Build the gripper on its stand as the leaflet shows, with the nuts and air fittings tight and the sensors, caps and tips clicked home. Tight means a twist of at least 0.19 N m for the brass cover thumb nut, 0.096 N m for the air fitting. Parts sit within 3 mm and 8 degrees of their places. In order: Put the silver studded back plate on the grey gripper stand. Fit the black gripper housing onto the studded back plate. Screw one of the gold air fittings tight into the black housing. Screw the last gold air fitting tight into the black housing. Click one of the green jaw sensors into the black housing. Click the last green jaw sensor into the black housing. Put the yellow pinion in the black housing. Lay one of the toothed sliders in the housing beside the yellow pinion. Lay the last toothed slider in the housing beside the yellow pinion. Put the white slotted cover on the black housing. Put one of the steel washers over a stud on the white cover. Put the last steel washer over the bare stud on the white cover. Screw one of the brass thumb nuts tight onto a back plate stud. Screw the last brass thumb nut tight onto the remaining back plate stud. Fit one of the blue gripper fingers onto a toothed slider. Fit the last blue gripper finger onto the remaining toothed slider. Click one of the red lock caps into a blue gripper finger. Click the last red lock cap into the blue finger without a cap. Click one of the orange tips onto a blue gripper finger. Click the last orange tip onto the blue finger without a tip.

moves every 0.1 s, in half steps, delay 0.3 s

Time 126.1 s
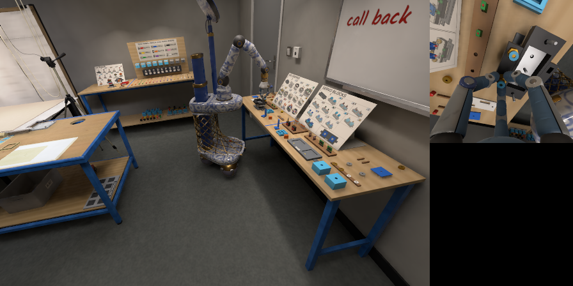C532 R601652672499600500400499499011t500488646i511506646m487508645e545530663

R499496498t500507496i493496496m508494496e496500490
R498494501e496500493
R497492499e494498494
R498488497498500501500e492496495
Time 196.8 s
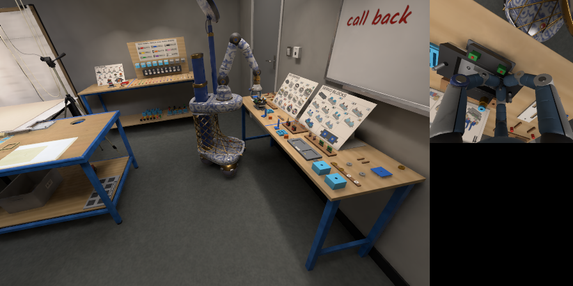C532 R585657672500600494487506599010t500488633i512506633m488506633e539526677

Rm500501500
R500496500
R500480500
R502462503t500497500i502501500m498501500
R509448515t500496500m497501500
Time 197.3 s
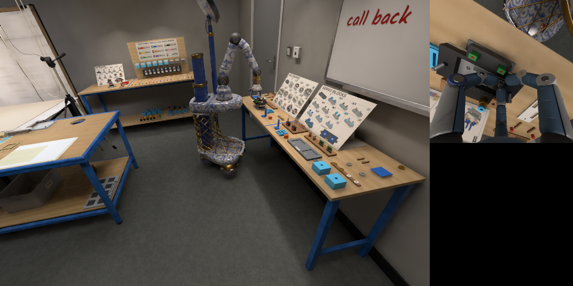C532 R585657672500600494487506599016t500485633i514508633m486508633e540526677

R524444532i502501500
R546466563501498502500
R564494590503498501500
R572508602503498501500
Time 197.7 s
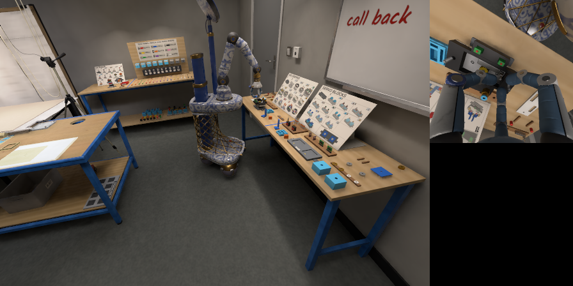C532 R586649674501600494487506599020t500482633i515509633m485509633e533524678

R571510604e568530538
R571510604504498500500e567534544
R574510605
R574512602
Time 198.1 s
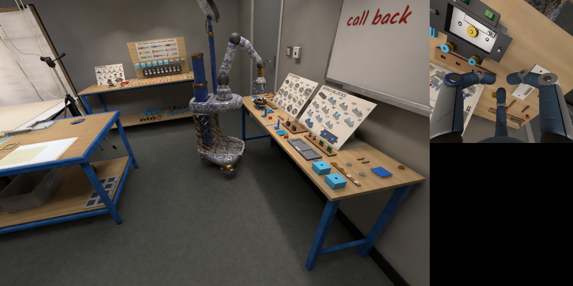C532 R599646691500600494486505599022t500481633i516509633m483509633e541526682

R574512605504498500500
R572510606506498499500
R573510603
R574512602503498498500
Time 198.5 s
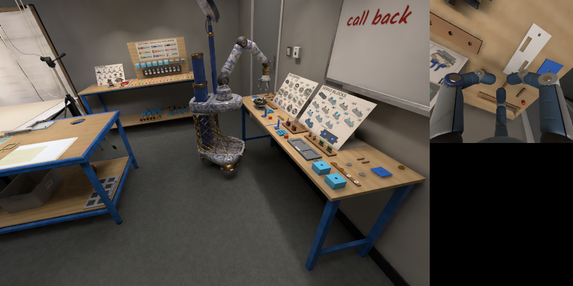C532 R616648713499600495485504599023t500481633i516509633m483509633e556535692

R574512602503498498500
R569516596503498498500
R561522584505498497500
R543528558
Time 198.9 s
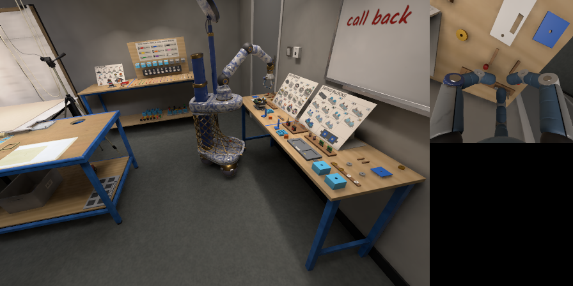C532 R632650736499600498484502599023t500481633i516509633m483509633e569549702

R523530530
R511520510
R504508502502500499500
hold
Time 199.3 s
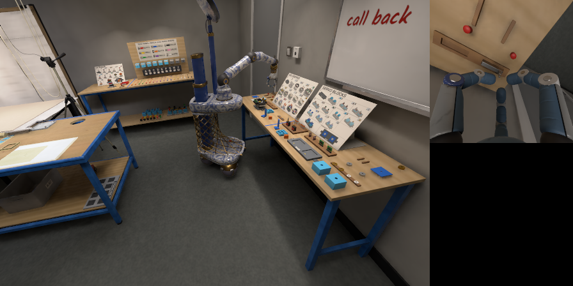C532 R645655754499600499483501598023t500481633i516509633m483509633e578569713

hold
hold
hold
hold
R505512497
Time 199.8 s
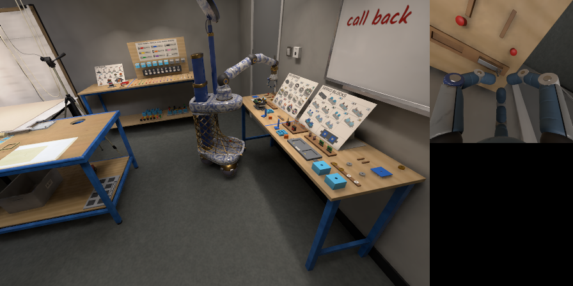C532 R646657755500600500483500598023t500481633i516509633m483509633e579572714

R509528495
R509540495
R505544497t500504500i497499500m503499500
R502536499t500506500i495498500m505497500
R500524500i495497500
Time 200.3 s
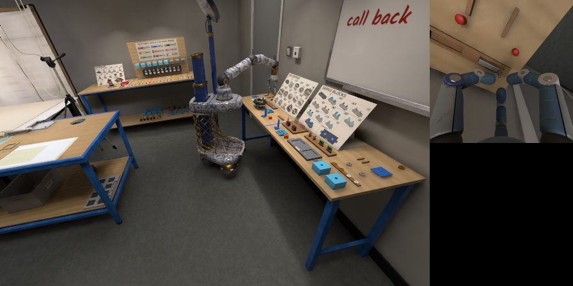C532 R647660755500600500482500598023t500481633i516509633m483509633e580574714

R500510500t500505500i496497500m505497500
Rt500505500i496497500m505497500
Rt500505500i495497500m505497500
Rt500505500i499500500m501500499
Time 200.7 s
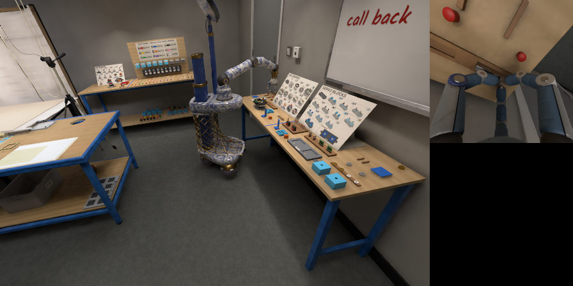C532 R648668754500600500482500598014t500486633i513508633m487507633e582578714

Rt500501498i497499497m504499497
Rt500503496i494496494m507496494
Rt500505495i490494492m511494492
Rt500506495i489494492m511494492
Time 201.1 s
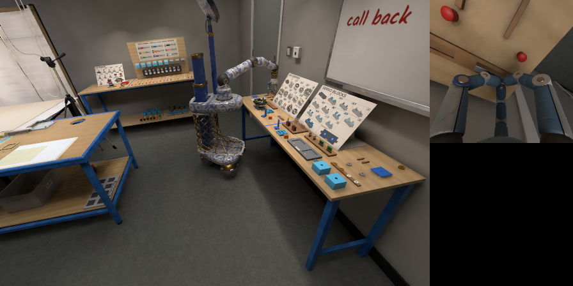C532 R648668754500600500482500598007t500490634i510506634m489506635e582578714

hold
hold
R499480498
R498460497500502500500
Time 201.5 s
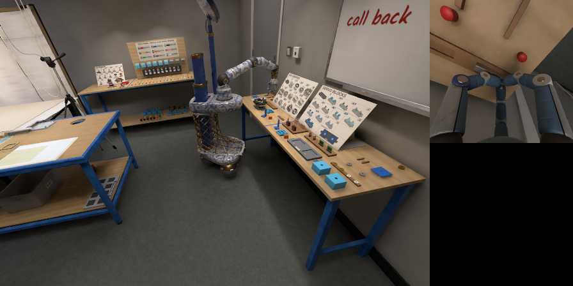C532 R648669754500600500482500598007t500490633i510506633m489505633e582578714

R494440490500508500500
R489428478500516500500
R477430455500536500500
R465444432499556503500
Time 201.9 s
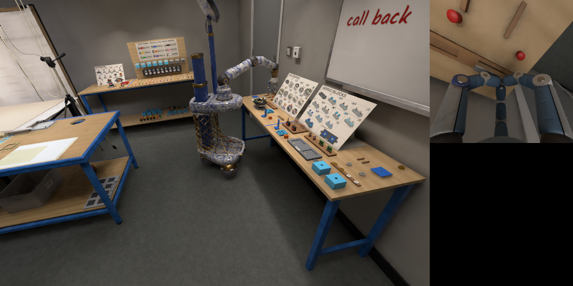C532 R647664754500600500483500599007t500490633i510506633m489505633e581575714

R455458411499576503500
R448470396499588503500e443412465
R444474389499592503500
R444476389498594501500
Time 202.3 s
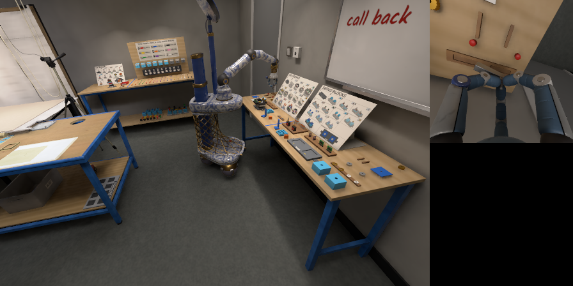C532 R643650745500600500510499600007t500490633i510506633m489505633e575559707

R445476388498594501500
R445476388499594503500
R445478388500594504500
R445478388499594503500
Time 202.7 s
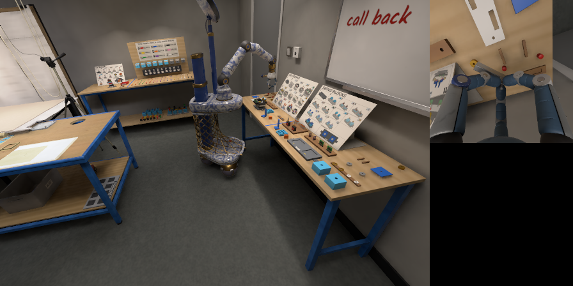C532 R630644721501600500571499571007t500490633i510506633m489505633e561541699

R444476386499594503500
R444476389499594503500
R446478390499594503500t500506496m512495492
R447486391499594503500
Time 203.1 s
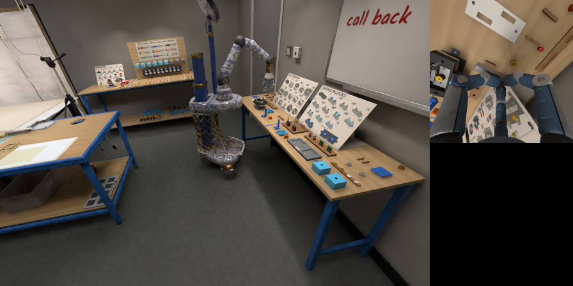C532 R618639697501600500600499507007t500490632i510506633m489505633e549531692

R451508401499594503500
R458532413499594503500
R471552433499584503500
R479562454498568501500
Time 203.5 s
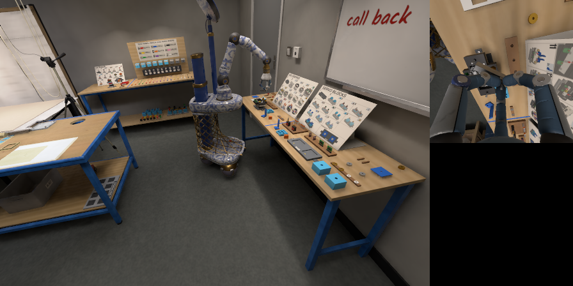C532 R605635674501600501580500440007t500490633i510506633m489505634e538525685

R485552472498548501500e535516511
R491532482498530501500
R498514492
R499504498500504500500
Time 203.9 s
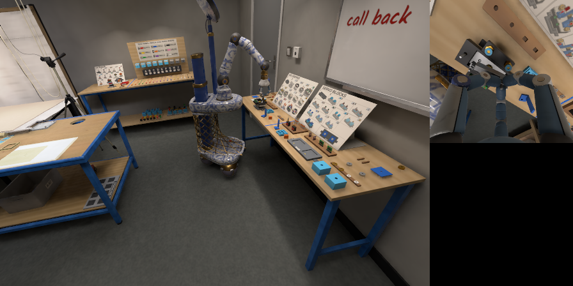C532 R597645659500600500529500404007t500490633i510505633m489505634e542527683

hold
hold
hold
hold
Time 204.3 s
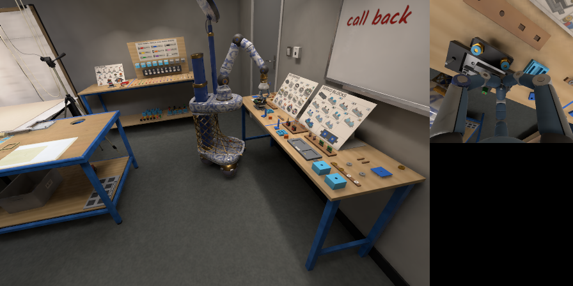C532 R596650657500600500515500401007t500490633i510505633m489505634e546528684

hold
R499502498494500501500
R497504499489502502500
R498508501490504504500
R498508501492502502500
R502508499
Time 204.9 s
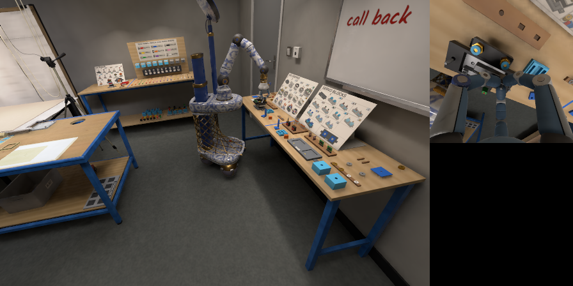C532 R596650656499600498515498401007t500490633i510505633m489505634e546528685

R503506501498500501500
R502506499
R500508500503500501500
R499508498504500500500
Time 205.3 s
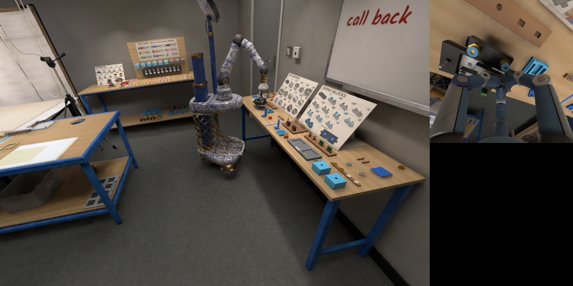C532 R596652656498600492514492401007t500490633i510505633m489505634e547529688

R501506497507500500500
R500504500m512496492
hold
hold
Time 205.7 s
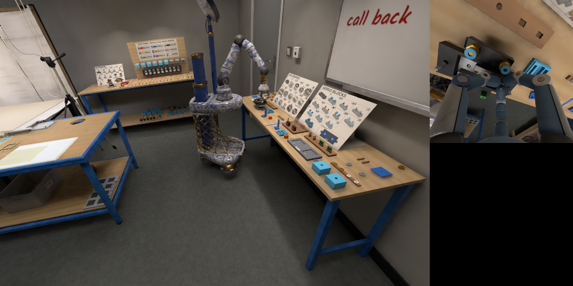C532 R596653656497600493514494401007t500490633i510505633m489505634e549530687

hold
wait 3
R501502497503500501500
R501508497506500501500
R501510497506500501500
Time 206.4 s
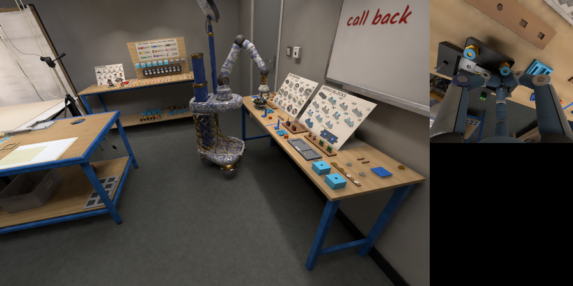C532 R596654656497600496514496401007t500490633i510505633m489505634e550531686

R499508498506500501500
R500504500
hold
hold
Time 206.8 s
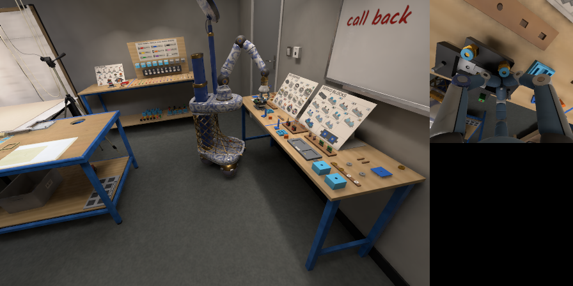C532 R596656656496600499514499401007t500490633i510506633m490505634e552532685

hold
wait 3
R499500498
R498502497t500505497i491496494m510497494
Rt500502499i497499498m503499498
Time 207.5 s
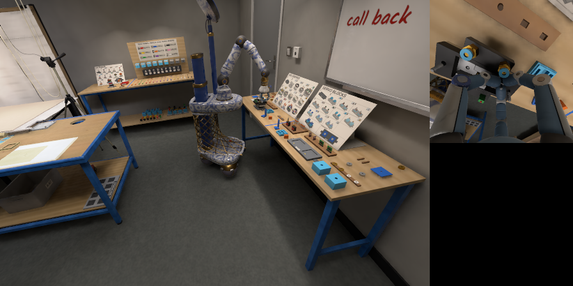C532 R596656656496600500514501401007t500490633i510506633m489505634e552532684

R500500500t500499500i501500500m499500500
Rt500498500i501501500m499501500
Rt500497500i502501500m498501500
Ri502501500m498501500
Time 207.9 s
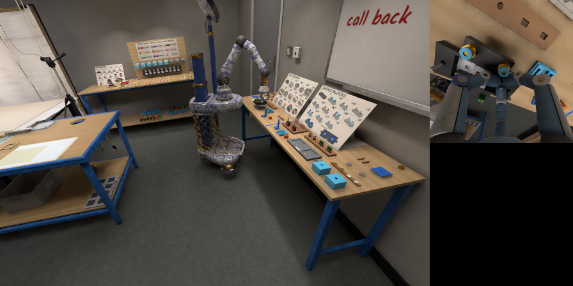C532 R596656656496600500514501401007t500490633i511506633m489505634e552532684

Ri501501500
Rt500499500
Rt500497500i501501500m499501499
hold
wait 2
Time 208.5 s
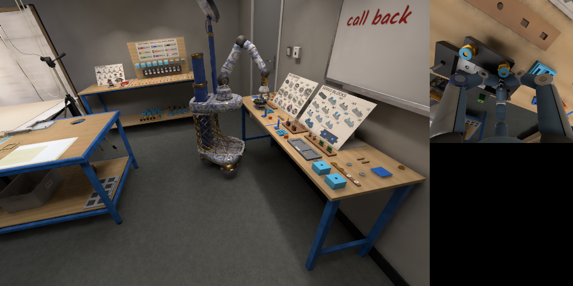C532 R596656656496600500514501401012t500487633i512507633m487506634e552532684

R500498500
R500488500
R500474500501500497500
R498458501500500496500
R498448501500500496500
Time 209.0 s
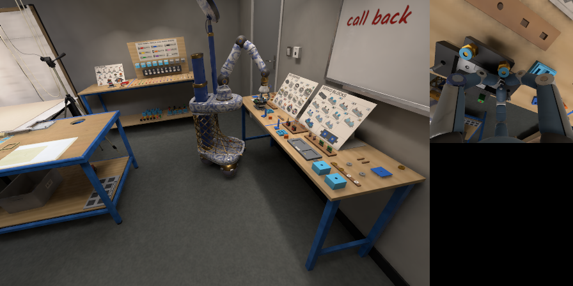C532 R596656656496600500514501401015t500484633i513507633m486507633e552532684

R500454500500500496500
R500468500
R500484500
R500496500
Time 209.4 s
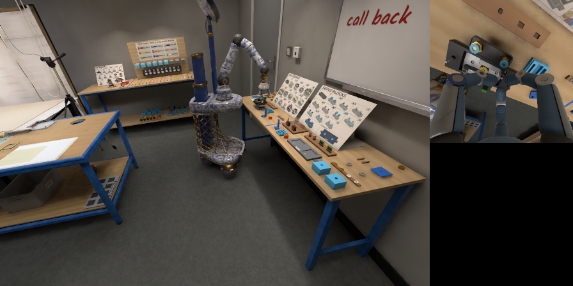C532 R596648656499600500514500401015t500484633i513508633m486507633e545528684

hold
hold
Rm500501500
Rt500493506i507504506m493504506
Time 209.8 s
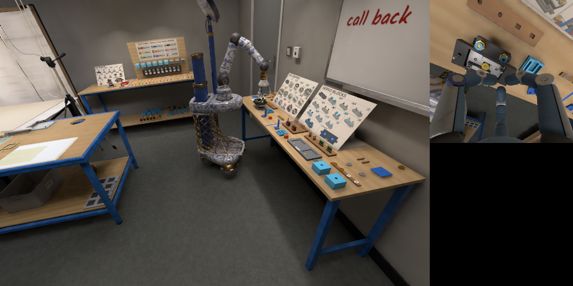C532 R596643656500600500514500401015t500484633i513508633m486507633e541526683

Rt500473515i525514515m476514515
Rt500454515i543525515m457525515
Rt500449507i544526507m456526508
Rt500464500i535520499m465521499
Rt500478497
Ri509505498
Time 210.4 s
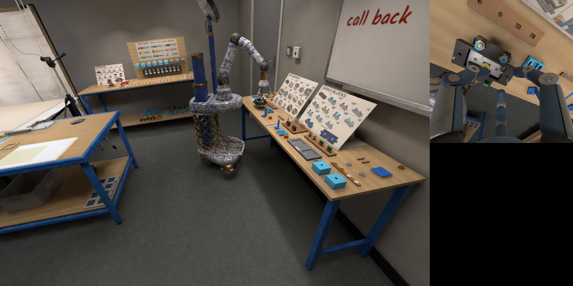C532 R596643656500600500514500401067t500458648i536520648m464520647e541526683

hold
hold
R501500516500494500500t500506500i498499500m502498500
R500500538500484500500t500513500i492496500m507495500
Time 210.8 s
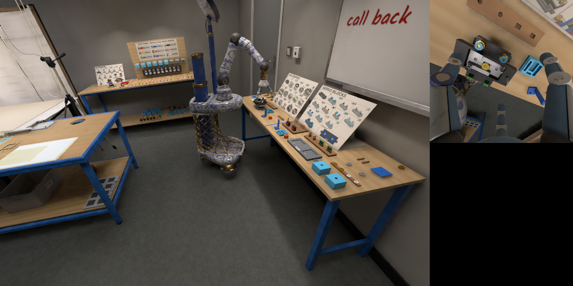C532 R596643656500600500514500401142t500419647i570540647m430541647e541526683

R500502566500472500500t500512500i490494500m510494500
R501504589500462500500t500509499i491495499m510494499
R500504608500452500500t500506499i491495499m510495499
R499504620502448499500t500504500i491495500m510494500
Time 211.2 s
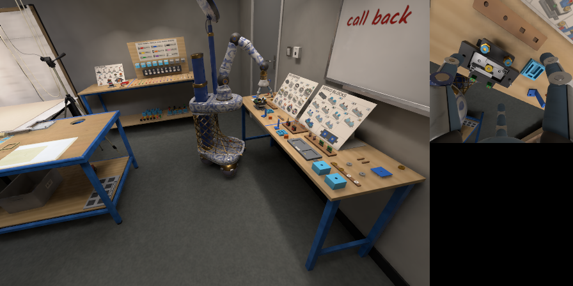C532 R596644660500600500519500402138t500425647i568539647m433539647e540526684

R499504625502446499500t500504500i490494500m511494500
R499504625502446499500t500506500i490494500m505497500
R501508624500446500500t500508500i496498500m505497500
R502512621500446500500t500508500i496498500
